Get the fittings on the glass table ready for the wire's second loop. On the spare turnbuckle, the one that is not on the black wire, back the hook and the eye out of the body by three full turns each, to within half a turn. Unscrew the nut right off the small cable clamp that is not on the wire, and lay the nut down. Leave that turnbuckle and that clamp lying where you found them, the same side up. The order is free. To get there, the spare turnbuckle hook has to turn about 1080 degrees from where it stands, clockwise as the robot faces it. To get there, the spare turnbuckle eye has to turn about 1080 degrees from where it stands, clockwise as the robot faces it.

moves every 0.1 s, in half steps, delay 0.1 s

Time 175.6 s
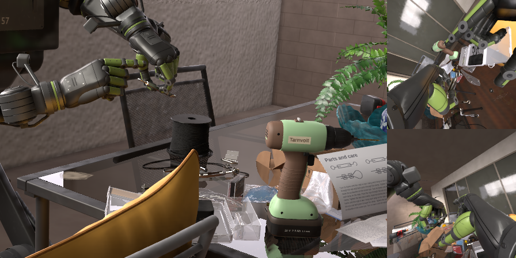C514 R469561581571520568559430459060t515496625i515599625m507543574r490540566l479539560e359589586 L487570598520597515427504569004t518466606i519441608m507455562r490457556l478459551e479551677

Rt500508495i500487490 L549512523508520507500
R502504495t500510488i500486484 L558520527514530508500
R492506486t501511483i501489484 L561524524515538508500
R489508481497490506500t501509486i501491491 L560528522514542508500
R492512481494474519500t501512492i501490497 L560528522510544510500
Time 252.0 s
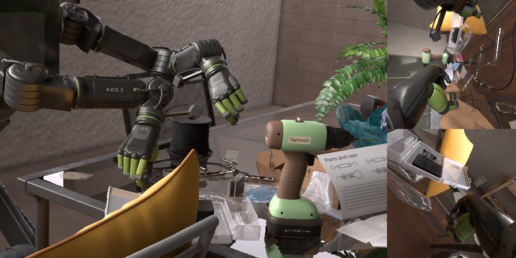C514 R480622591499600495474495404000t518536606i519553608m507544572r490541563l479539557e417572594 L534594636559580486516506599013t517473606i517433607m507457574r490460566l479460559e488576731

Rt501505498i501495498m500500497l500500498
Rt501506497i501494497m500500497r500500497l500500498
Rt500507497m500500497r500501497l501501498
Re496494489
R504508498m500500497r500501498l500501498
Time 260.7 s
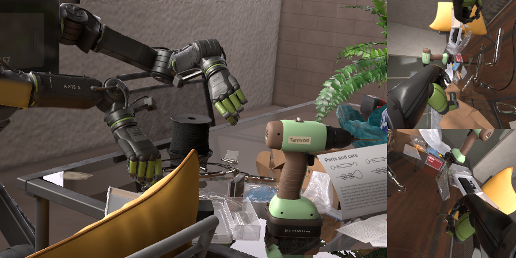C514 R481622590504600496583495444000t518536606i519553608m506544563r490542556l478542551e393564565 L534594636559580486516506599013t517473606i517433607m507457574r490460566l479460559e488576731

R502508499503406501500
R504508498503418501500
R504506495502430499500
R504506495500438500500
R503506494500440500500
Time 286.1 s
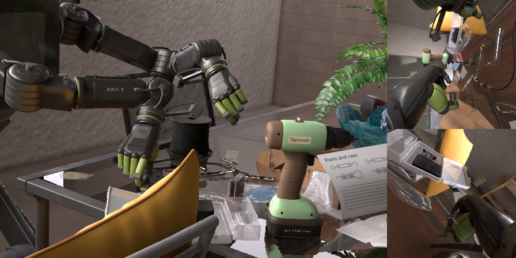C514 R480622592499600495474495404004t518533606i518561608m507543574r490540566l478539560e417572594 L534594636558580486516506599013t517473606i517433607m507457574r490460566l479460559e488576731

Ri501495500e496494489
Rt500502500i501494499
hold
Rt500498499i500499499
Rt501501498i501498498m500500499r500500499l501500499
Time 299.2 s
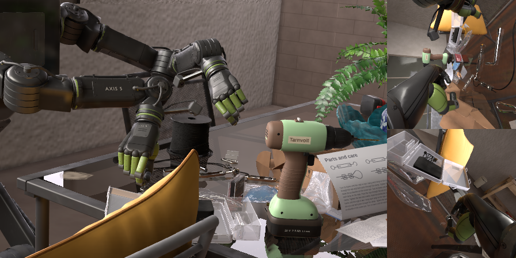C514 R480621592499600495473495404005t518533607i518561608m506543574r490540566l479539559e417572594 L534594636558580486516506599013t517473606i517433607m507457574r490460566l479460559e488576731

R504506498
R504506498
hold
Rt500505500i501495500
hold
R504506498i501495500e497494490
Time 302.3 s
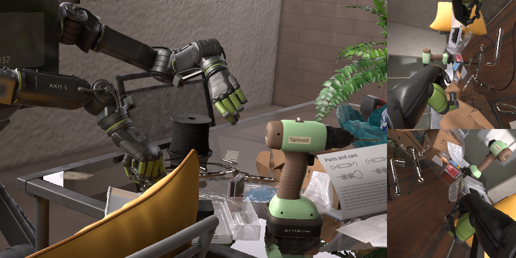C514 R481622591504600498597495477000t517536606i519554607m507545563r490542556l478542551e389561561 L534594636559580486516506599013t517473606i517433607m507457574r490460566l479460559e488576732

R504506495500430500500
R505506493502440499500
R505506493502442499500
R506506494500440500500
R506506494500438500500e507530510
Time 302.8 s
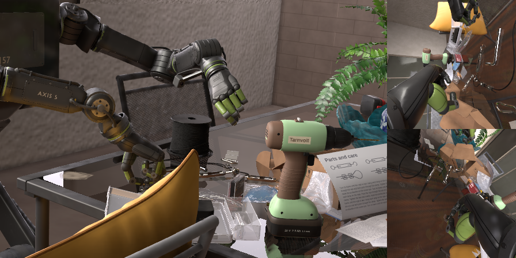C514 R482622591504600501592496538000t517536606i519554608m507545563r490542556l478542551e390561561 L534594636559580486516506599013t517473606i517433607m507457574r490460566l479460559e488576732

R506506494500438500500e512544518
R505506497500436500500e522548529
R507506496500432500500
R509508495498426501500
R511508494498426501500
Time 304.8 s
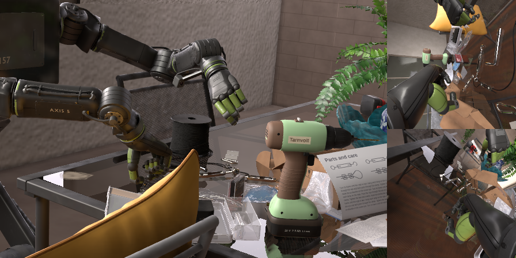C514 R482620591503600502576497564003t517533606i518560608m507543570r490541560l478540555e391569564 L534594636559580486516506599013t517473606i517433607m507457574r490460566l479460559e488576732

R500502500504572498500m500500502r500500504l500500502
R501504497503570501500m500500502r500500502
R501504497503572501500r500500502
R501502497502574499500m499501502l500500501
R501504497500578500500
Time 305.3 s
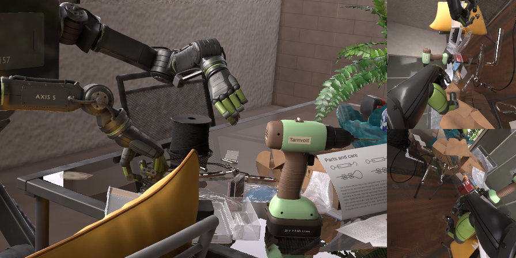C514 R481620591504600500600496502003t517534606i518561608m507543573r490540565l478540558e386568561 L534594636558580486516506599013t517473606i517433607m507457574r490460566l479460559e488576732

R503504496500590500500
R503504496500604500500l501499501
R502502499500610500500
R502504499498610501500e572514565
R502506499499610503500
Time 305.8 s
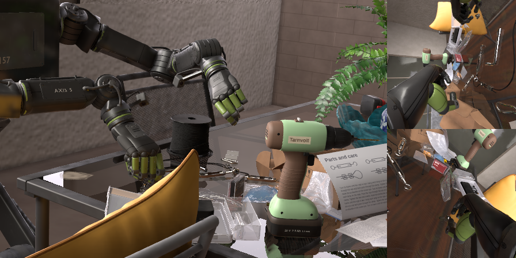C514 R481620591504600497563495423004t517533606i518561608m506544574r490540566l479539559e400575574 L534594636559580486516506599013t517473606i517433607m507457574r490460566l479460559e488576732

R500506500501610502500
R499510503501606502500e567496584
R501512502500594504500e561472574
R503512501499556503500e535472540
R502512499e507486505
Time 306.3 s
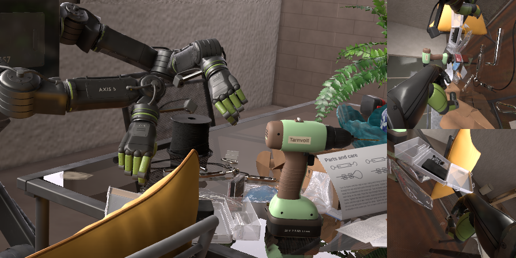C514 R481621591499600495477495403004t517533606i518561608m506544574r490540566l479539559e417572594 L534594636558580486516506599013t517473606i517433607m507457574r490460566l479460559e488576731

R501510497
hold
hold
hold
Rt500504500i500495500
hold
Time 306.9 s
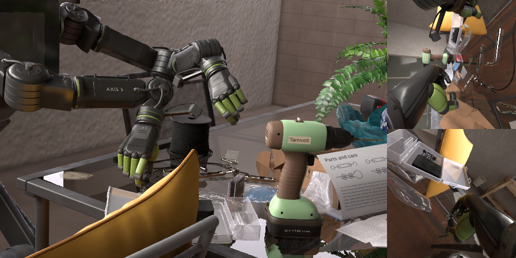C514 R480622591499600495474494404004t517534606i518561608m506544574r490540566l479539559e417572594 L534594636558580486516506599013t517473606i517433607m507457574r490460566l479460559e488576732

R505504497e496492489
Ri500495500
hold
Rt500497500i500499499
Rt501500499i501498498m500500499
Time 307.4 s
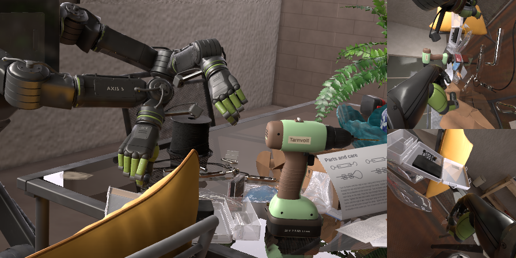C514 R480622591499600495474494404000t517537606i519555609m506544574r490540566l479539559e417571594 L534594636559580486516506599013t517473606i517433607m507457574r490460566l479460559e488576732

Rt501503498i501497497m500500497r500500497l500500498
Rt501506497i501494497
Rt500503499i500497499m500500497r500500497l501500497
Rm500500497r500500497
Rt501504499i501496499m500500497r500500497l501500498
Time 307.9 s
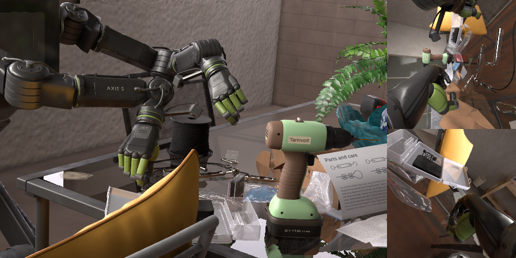C514 R480622591499600495474494404000t518536605i519554607m506544571r490540563l479539557e417571594 L534594636559580486516506599013t517473606i517433607m507457574r490460566l479460559e488576731

Rt501505498i501495498m500500497r500500497l500500498
Rt501506498m500500497r500500497l500500498
hold
R504508498i501494497m500500497r500501498l500501498
R504510498501496502500e494492485
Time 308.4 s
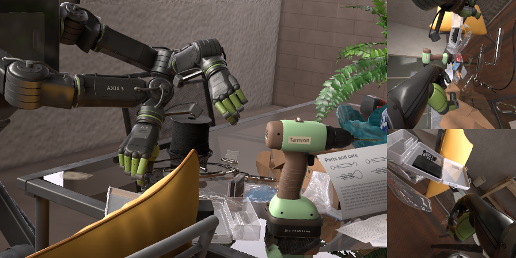C514 R480622591499600495474494404000t518537606i519554608m506544566r491540559l479539554e417571594 L534594636559580486516506599013t517473606i517433607m507457574r490460566l479460559e488576731

R504510498501478502500m500500497r499501498l500501498e488480466
R503510496500456500500e474482444
R502510495500432500500e457486425
R500508496501414502500m500501499r500502499l500501499e442484415
R501510497501400502500e430488413
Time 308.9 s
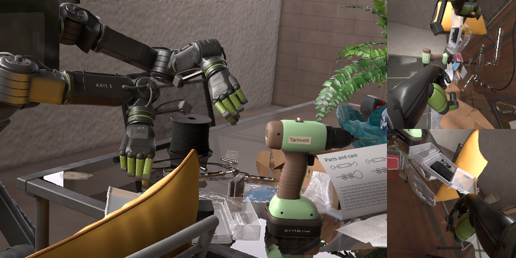C514 R481622591501600494521494402000t518537606i519554608m506544563r490541557l479541552e410566580 L534594636558580486516506599013t517473606i517433607m507457574r490460566l479460559e488576731

R503510496501392502500
R503508496501386502500
R501508497501386502500
R502508499500396500500e432472446
R502508499502406499500e448466460
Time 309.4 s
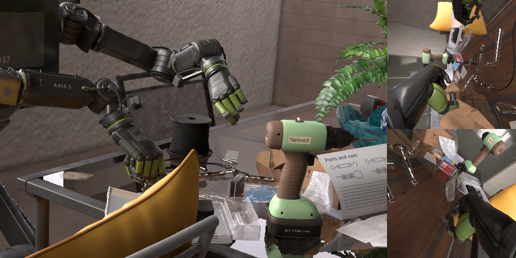C514 R482622591504600497594495466000t518537606i519554608m506545562r490542556l478541551e392562563 L534594636559580486516506599013t517473606i517433607m507457574r490460566l479460559e488576732

R501508497503416501500
R503508496501430502500
R503508494500438500500
R503508494502440499500
R503508494500442500500
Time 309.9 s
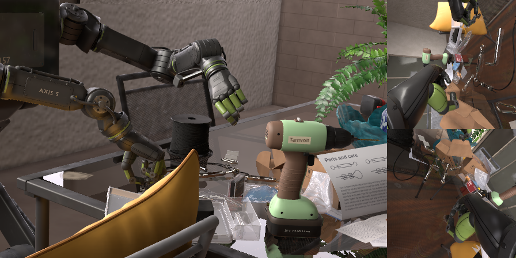C514 R482622591504600501595496531000t518537606i519554608m506545562r490542556l478541551e389559560 L534594636559580486516506599013t517473606i517433607m507457574r490460566l479460559e488576732

R504508495500440500500
R506508494500436500500e511542517
R507508496500436500500e520552528
R505508497500432500500e533538536
R506508494498428501500
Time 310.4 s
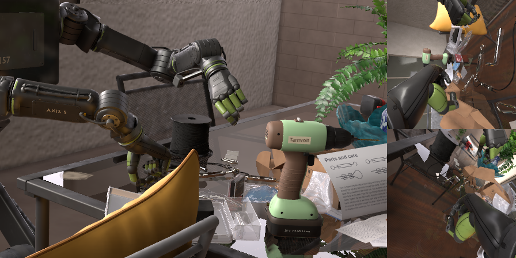C514 R482622592503600504562495579000t518537606i519554608m506545562r490542556l478541551e397570569 L534594636559580486516506599013t517473606i517433607m507457574r490460566l479460559e488576732

R510510493498426501500
R511510494498444501500
R507508496500472500500
hold
R507510492
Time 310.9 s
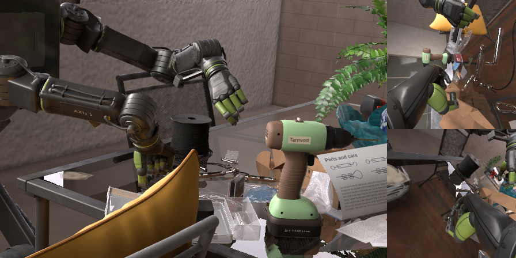C514 R483622592502600505527495596000t518537606i519554608m506545562r490542556l478541551e410567581 L534594636558580486516506599013t517473606i517433607m507457574r490460566l479460559e488576732

R507510492499500503500
hold
hold
R508508493t500504498i500496498
R508506493t500501500i500499500
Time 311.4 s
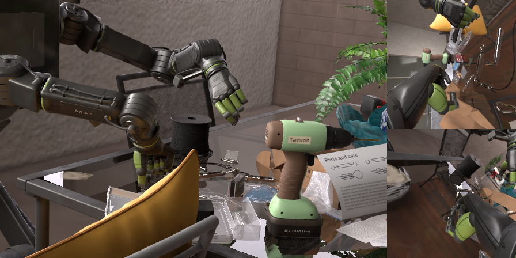C514 R482622592502600504527495596000t518537606i519554608m506545562r490542556l478541551e411567581 L534594636559580486516506599013t517473606i517433607m507457574r490460566l479460559e488576732

R509504491t500498500i500502500
R509502491500506500500t500496501i500504500
R505500493500532500500t500495500i500505500
R502496495500560500500t500498500i499505500m500499504r500500503l500500502
R499494494502574499500m500499506r500499504l500499503e399508414
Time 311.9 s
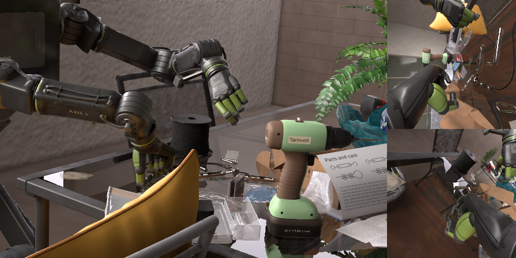C514 R483621591502600503548497588004t517532606i519559608m506545563r490542557l478541551e402569573 L534594636558580486516506599013t517473606i517433607m507457574r490460566l479460559e488576732

R500496496504578498500m500500506r500497504l501498506
R501500497502578499500m500500506r500499505
R500502500502576499500m500500505r500499505l500500503
R500502500504572498500m500499504r500501503l500500502e457488471
R501504497504570498500m500500502r500500502l500500502
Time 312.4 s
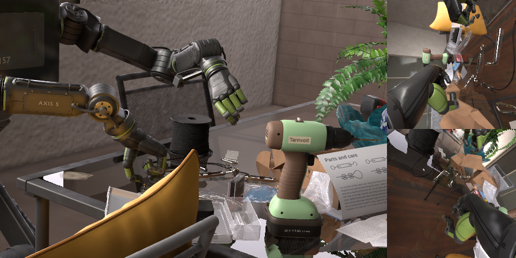C514 R482620591504600501594496535004t518533606i518561608m506544572r490540564l478540558e387568562 L534594636559580486516506599013t517473606i517433607m507457574r490460566l479460559e488576732

R501504497503572501500m500500502r500500502
R501502497501574502500
R503504496500578500500
R503504496500592500500
R503504496500604500500e551518538
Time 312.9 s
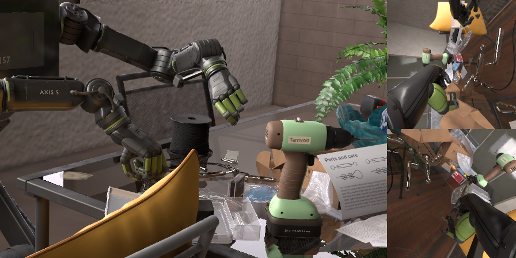C514 R481620591504600498593495463004t517533606i518561608m506543574r490540566l479540559e389571564 L534594636559580486516506599013t517473606i517433607m507457574r490460566l479460559e488576732

R502502499500610500500
R502504499498610501500
R500506500499610503500e576510577
R500508500499610503500
R500508500501608502500e567496586
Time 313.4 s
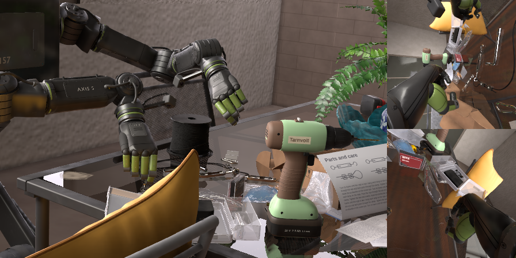C514 R481620591502600495517495402004t518533606i518561608m506543574r490540566l479540559e408575583 L534594636559580486516506599013t517473606i517433607m507457574r490460566l479460559e488576732

R499512503502594504500e558476573
R501512502499556503500e536474542
R502514499e509488509
hold
hold
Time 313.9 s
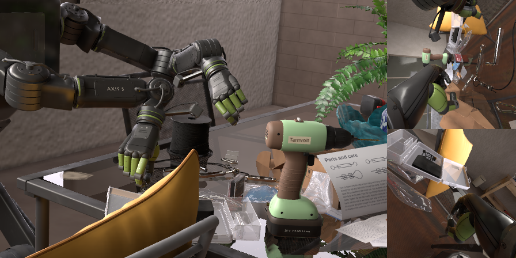C514 R480622591499600494473494404004t518533606i518561608m506543574r490540566l479540559e417571594 L534594636559580486516506599013t517473606i517433607m507457574r490460566l479460559e488576731

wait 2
Rt500505500i501495500
hold
Ri501495500e495492487
Ri500495500
Rt500497499i500499499
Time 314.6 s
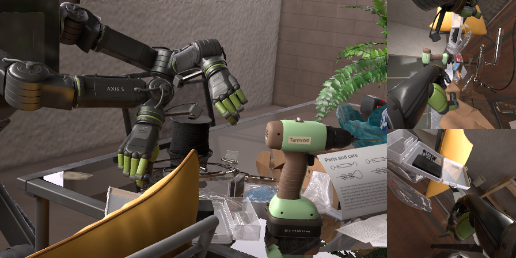C514 R480622591499600494474494404000t518537606i519556608m506543574r490540566l479540559e417570594 L534594636558580486516506599013t517473606i517433607m507457574r490460566l479460559e488576732

Rt500500498i500498498m500500499r500500499l500500499
Rt501503497i501496497m500500497r500500497l500500497
Rt501504498l501500497
Rt500502500m500500497r500500497
Rt500503500m500500497r500500497l501501498
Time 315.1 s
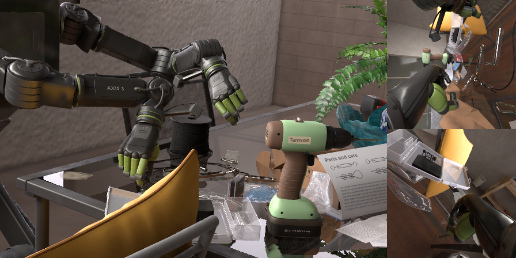C514 R480622591499600494474494404000t518536605i519554607m506544571r490540563l479540557e417570594 L534594636559580486516506599013t517473606i517433607m507457574r490460566l479460559e488576732

Rt500504499i500496498m500500497l500500498
Ri501495498m500500497r500500497l500500498
Rt501505498m500500497r500500497l500500498
hold
Ri501494497m500500497r500501498l500501498
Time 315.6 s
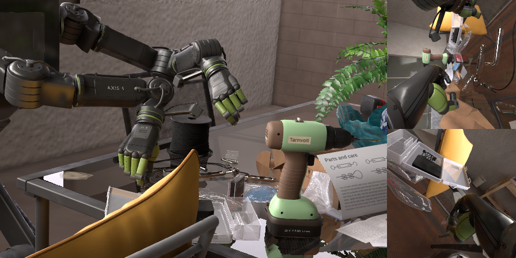C514 R480622591499600494474494404000t518537606i519554607m506544567r490540559l479540553e417570594 L534594636559580486516506599013t517473606i517433607m507457574r490460566l479460559e488576731

R504504498
R504500498500494500500e493488479
R503500496500472500500t500506497m500501498r499501498l500501499e484474454
R502500495501448502500
R502502495501428502500
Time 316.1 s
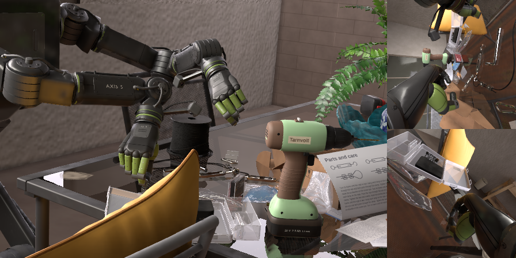C514 R480621591499600494488494401000t518537606i520554608m506544563r490541557l478541552e414567587 L534594636558580486516506599013t517473606i517433607m507457574r490460566l479460559e488576731

R503504496502418499500r500502499e446482422
R503508496502428499500
R503508496500446500500
R504508498500472500500
R504510498501488502500
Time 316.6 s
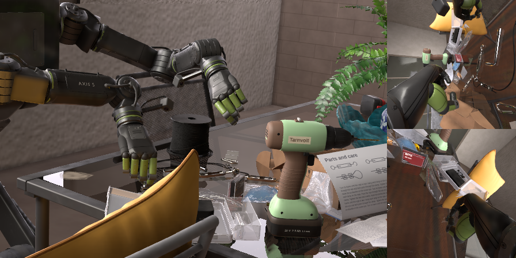C514 R481622591502600495547494412000t517537606i520554608m506545563r490543556l478542551e404565574 L534594636559580486516506599013t517473606i517433607m507457574r490460566l479460559e488576732

R504510498501480502500
R503510496502460499500
R502510495502434499500
R502508495501414502500
R503508496501404502500
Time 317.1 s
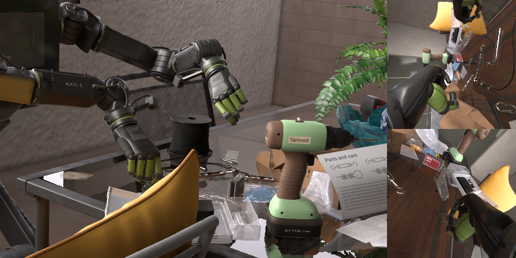C514 R481622591504600496577495437000t517537605i520554608m506545563r490543556l478542551e395563566 L534594636559580486516506599013t517473606i517433607m507457574r490460566l479460559e488576731

R504508498500404500500e446472459
R503508496500416500500
R504508495503430501500
R504508495503438501500
R505508493500440500500
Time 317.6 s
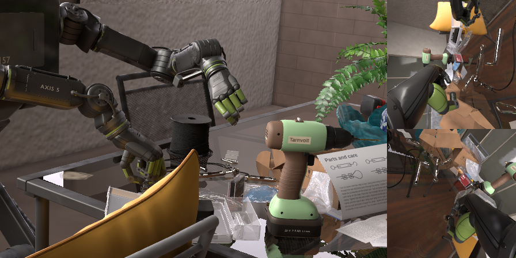C514 R482622591504600500599496510000t517537606i520554608m506545563r490543556l478542551e389558560 L534594636559580486516506599013t517473606i517433607m507457574r490460566l479460559e488576732

R505508493500442500500
R506508494500444500500
R507508496500438500500e507540512
R507508496499428503500e522554529
R505508497499422503500e540540540
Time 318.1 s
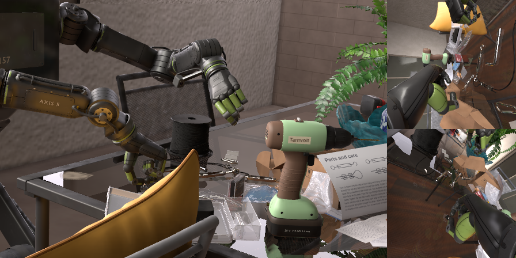C514 R482622591504600502578495562000t517537606i520554608m506545563r490543556l478542551e393567565 L534594636559580486516506599013t517473606i517433607m507457574r490460566l479460559e488576732

R507508496501422502500e555508547
R511510494501422502500
R509510495500442500500t501506498
R507510496501474502500
R506510494499494503500
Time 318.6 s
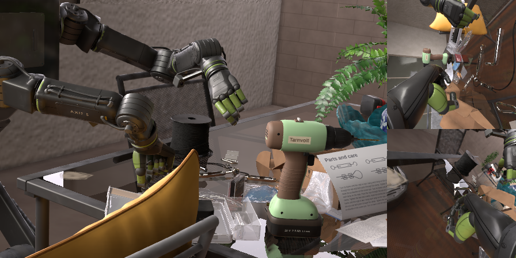C514 R483622592503600504527495596000t517537606i520554608m506545563r490543556l478542551e410566581 L534594636558580486516506599013t517473606i517433607m507457574r490460566l479460559e488576732

hold
Rt501505498
R508508493t501502499i500497499
R508506493t500499500i500501500
Rt500497500i500503500
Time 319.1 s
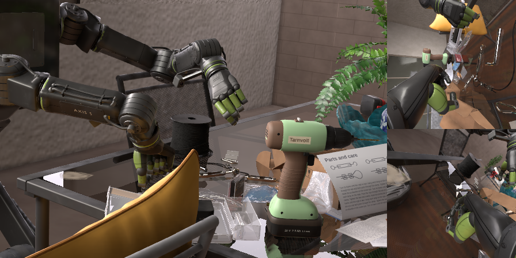C514 R483622592502600504527496596000t518537606i519554608m506545563r490543556l478542551e410566581 L534594636559580486516506599013t517473606i517433607m507457574r490460566l479460559e488576732

R505504493t500495501i500505500
R505500493501520502500t500497500i500505500m500500501
R504494495501550502500t500499500i499504500m500499505r500499502l500500503
R500494496503570501500m500500506r500498506l501498505e401504410
R498496496502578499500m500500506r500498504l500499503
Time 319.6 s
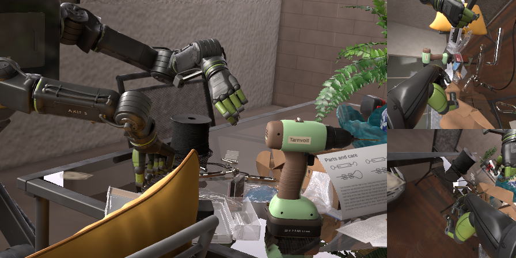C514 R482621591502600503549497587004t517533606i519560608m506544566r490542557l478542553e399568570 L534594636558580486516506599013t517473606i517433607m507457574r490460566l479460559e488576732

R500500496502580499500m500500506r500498506l501498505
R501500497504576498500i499500500m500499505r500499505
R502502499504570498500
R502504499502568499500m500500502l500500502e468486479
R501504497500568500500r500500501
